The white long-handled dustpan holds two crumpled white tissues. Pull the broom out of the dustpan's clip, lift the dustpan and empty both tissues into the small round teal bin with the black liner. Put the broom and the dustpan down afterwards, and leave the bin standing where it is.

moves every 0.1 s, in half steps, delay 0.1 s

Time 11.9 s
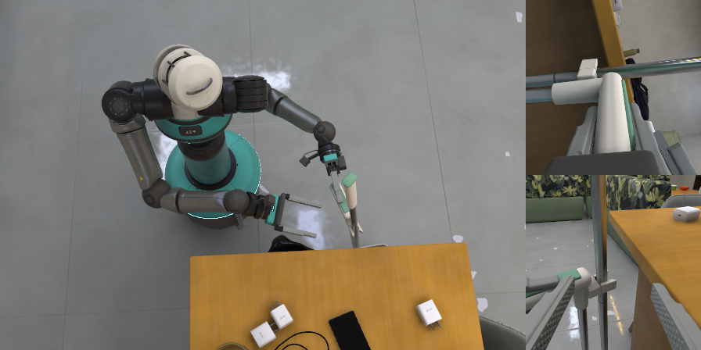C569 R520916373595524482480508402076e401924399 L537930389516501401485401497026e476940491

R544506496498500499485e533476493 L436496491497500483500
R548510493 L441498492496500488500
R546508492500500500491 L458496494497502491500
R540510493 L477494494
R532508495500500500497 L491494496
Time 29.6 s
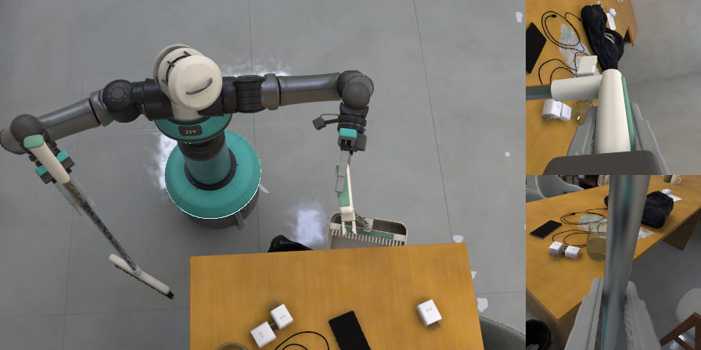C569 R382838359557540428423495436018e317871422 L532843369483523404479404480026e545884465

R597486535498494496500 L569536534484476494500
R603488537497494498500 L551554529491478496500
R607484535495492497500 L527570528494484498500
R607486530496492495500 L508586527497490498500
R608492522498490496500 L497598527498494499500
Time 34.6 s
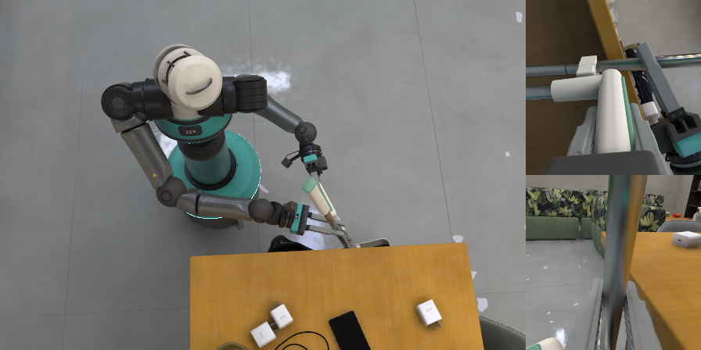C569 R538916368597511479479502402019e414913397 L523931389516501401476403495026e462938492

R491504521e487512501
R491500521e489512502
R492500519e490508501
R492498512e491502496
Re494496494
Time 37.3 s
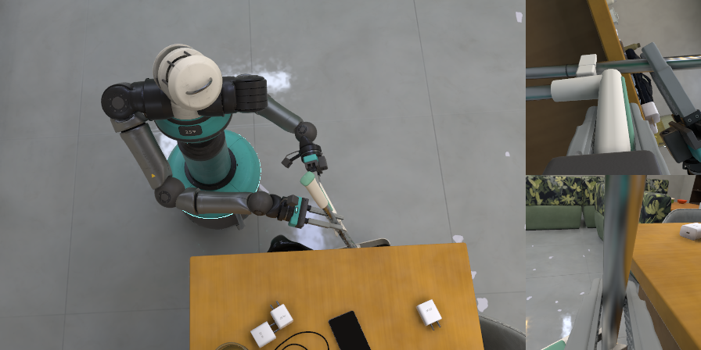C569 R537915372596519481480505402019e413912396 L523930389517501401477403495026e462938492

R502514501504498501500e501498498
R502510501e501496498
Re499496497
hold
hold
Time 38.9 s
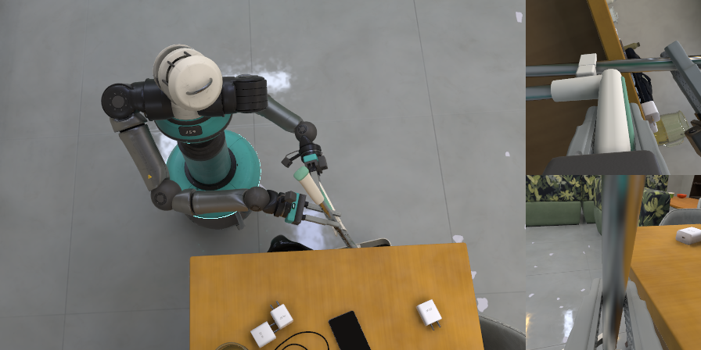C569 R534906372595523481479506403019e411907391 L523931390516501401476403495026e462938493

R494470513504498501500e497488493
R496478507e499490494
R497486505
hold
hold
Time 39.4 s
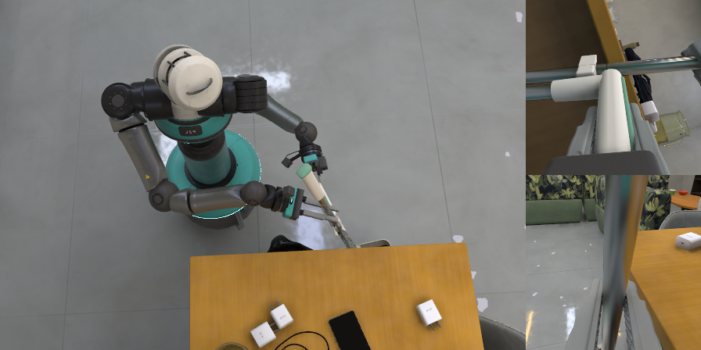C569 R533901374595524481479507402019e411905390 L523930389516501401476403496026e462939492

hold
R501494506503496499500
R501496506501494498500
R502496508499490497500
R502498511499488497500
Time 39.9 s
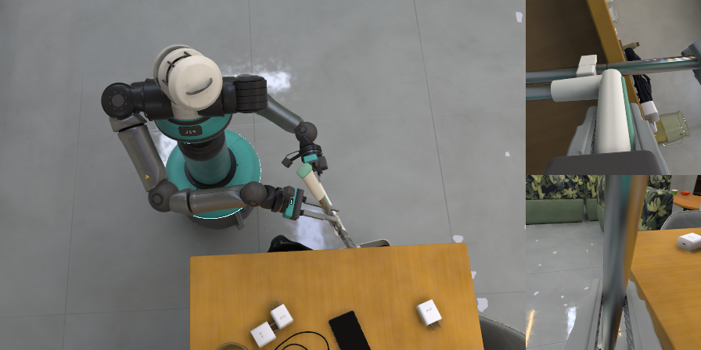C569 R533901374595524483481506402019e410904390 L523931389516501401476403495026e462939493

R502502511499486497500
R505510511499488497500
R506524506501492498500
R508534506501494498500
R509540504
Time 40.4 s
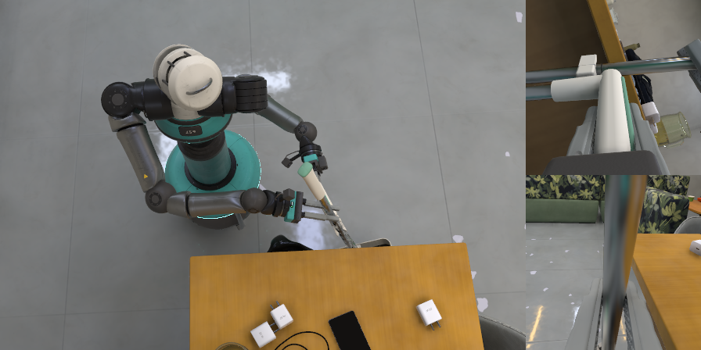C569 R534905375597523491490503401019e409902388 L523931389517501401476403495026e462938492

R511542505
R508540506e507510507
R508536506e507508507
R507532504e507506507
R507526504e508504506
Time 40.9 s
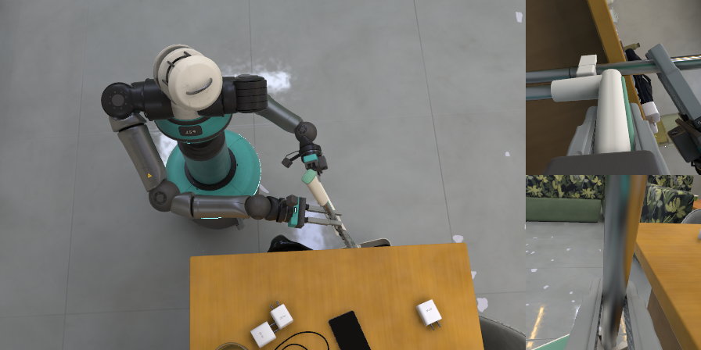C569 R537915374597522491491503401019e412904391 L523931389516501401476403495026e462938492

R504520505e503502502
R501514506e502502501
R501506506e502500501
hold
hold
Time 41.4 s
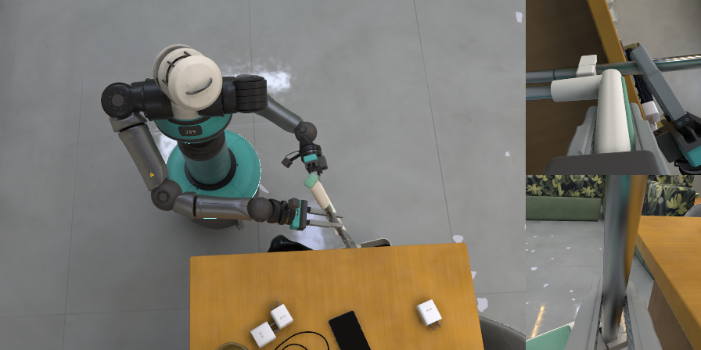C569 R538919374597522492491504401019e412905391 L523931390516501401476403495026e462938492

R499504504500500500522
hold
hold
hold
R497500501500500500503
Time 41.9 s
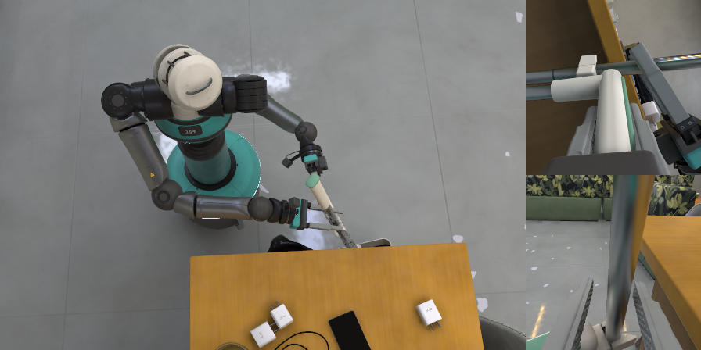C569 R538919375597522492491504401041e412905391 L523931389516501401476403495026e462938492

R489498502
R477496502500500500511
R457490503 L503494499
R441486506500500500519 L508492503498500499500
R429482506e431514485 L521490504497500501500
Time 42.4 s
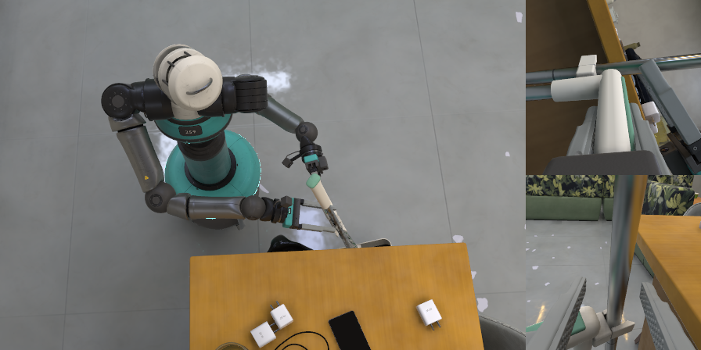C569 R529917376597522491490503401063e404910390 L524930389516501401477403495026e463938493

R429484506500500500517e430508487 L538492508496500502500
R443488506e445506492 L557492509497500505500
R462492506e464504496 L570492510497500505500
R482494502e482500498 L576492512496500507500
Re496500499 L578494513496498507500
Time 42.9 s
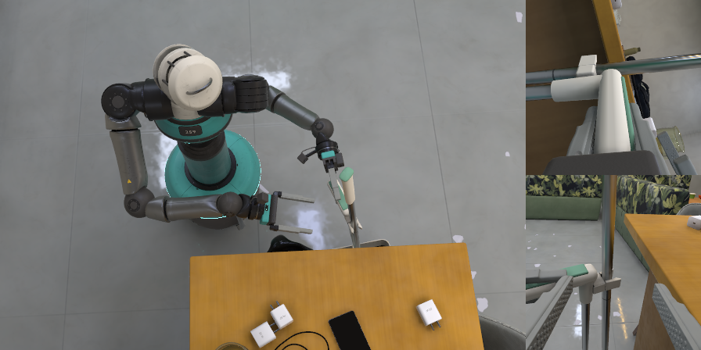C569 R516914377597522491490503401080e391912388 L540930392515501401487401496026e478939492

L578496513496498507500
L579498514497498505500
L578498513495498504500
L573500513494498506500
L561502509494498506500
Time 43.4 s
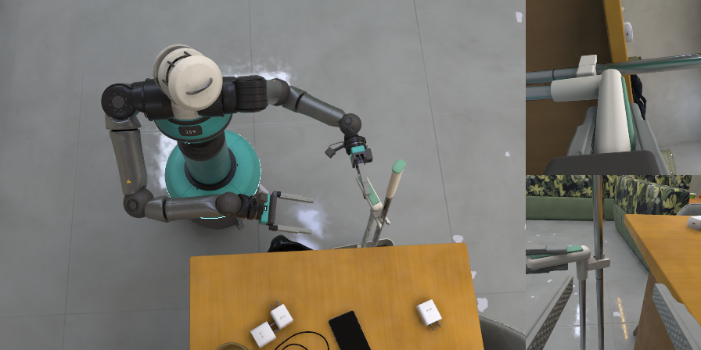C569 R516914377597522491490503401080e391912388 L561931396515502401496400497026e494938489

L545500508497498505500
L527498506
L512498503497500501500
L503498502494500498500
hold
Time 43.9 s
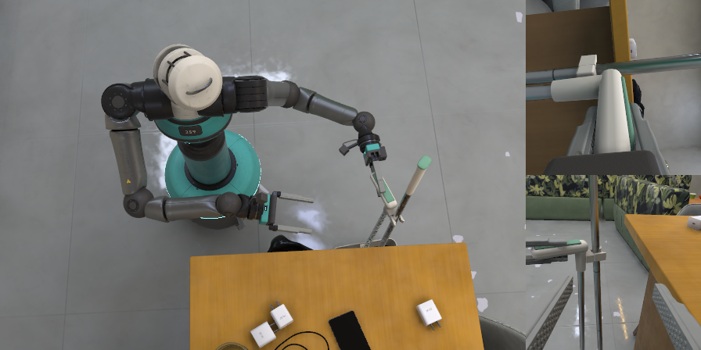C569 R516914377597522491490503401080e391912388 L568932397516502401500400498026e498937487

L497496501494500498500
L498494499494500498500
hold
L500496500497500501522
hold
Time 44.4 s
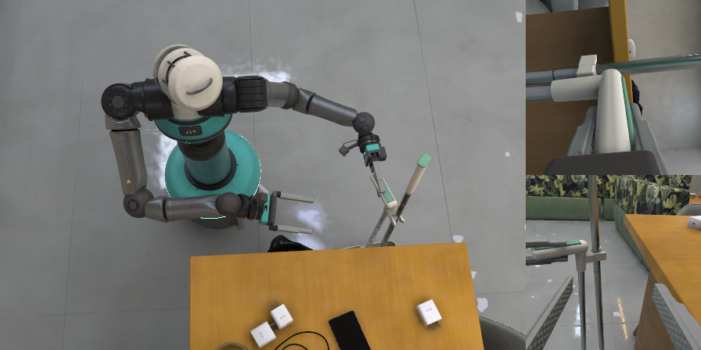C569 R516914377597522491490503401080e391912388 L568932397516501401501400499028e498937487

hold
hold
hold
hold
L499504502500500500503
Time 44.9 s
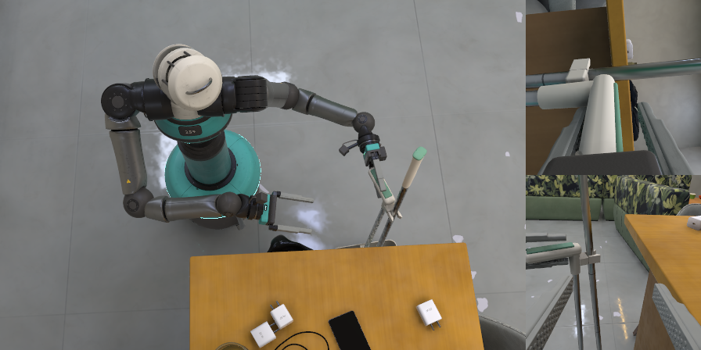C569 R516914377597522491490503401080e391912388 L568931397516500401500400500048e498937486

L498502511
L497500522500500500508
L493500539
L490500555500500500510
L487500573
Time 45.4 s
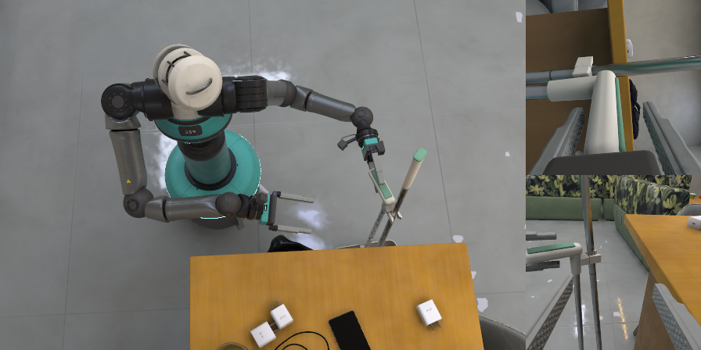C569 R516914377597522491490503401080e391912388 L567932405516500401500400500067e494937490

L486500582500500500510e470486538
L486500582e473484537
L488500576500500500503e476486529
L490500558e482490519
L493500536e489494512
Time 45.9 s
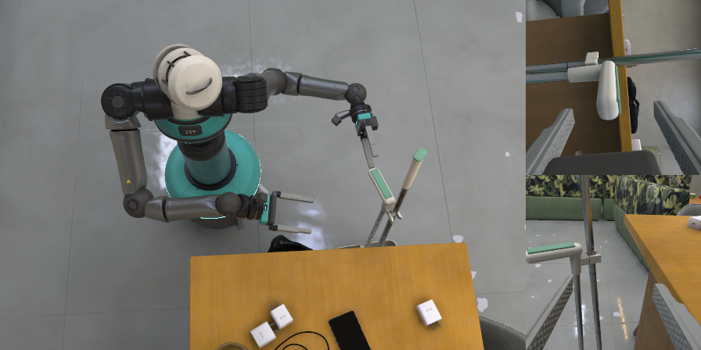C569 R516914377597522491490503401080e391912388 L563932425516500401500400500079e488934498

L496500517
L499500504
hold
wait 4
L502502501
hold
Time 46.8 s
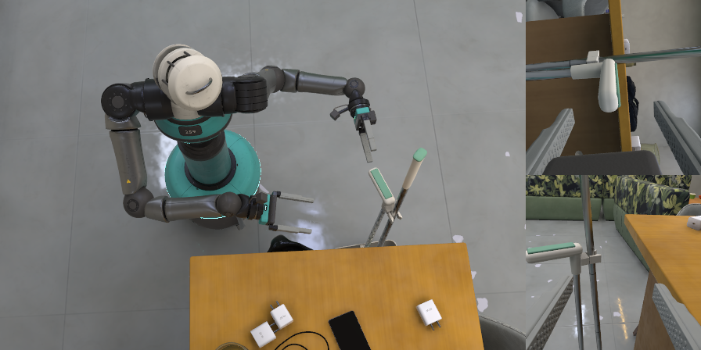C569 R516914377597522491490503401080e391912388 L563932428516500401500400500079e487933499

hold
hold
hold
hold
hold
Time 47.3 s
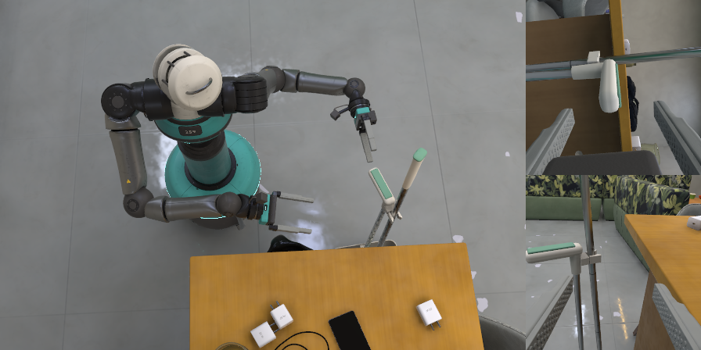C569 R516914377597522491490503401080e391912388 L563932428516500401500400500079e487933499

hold
hold
hold
hold
hold
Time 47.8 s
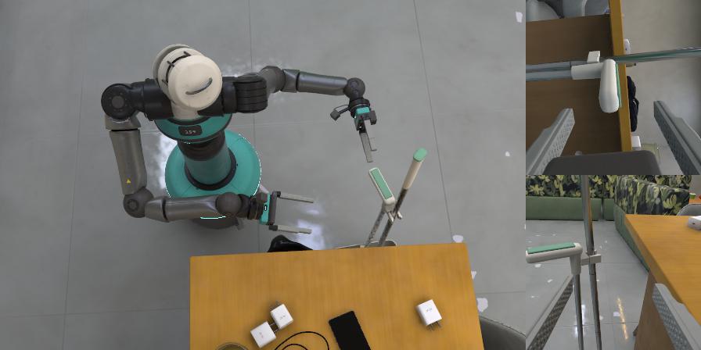C569 R516914377597522491490503401080e391912388 L563932428516500401500400500079e487933499

done
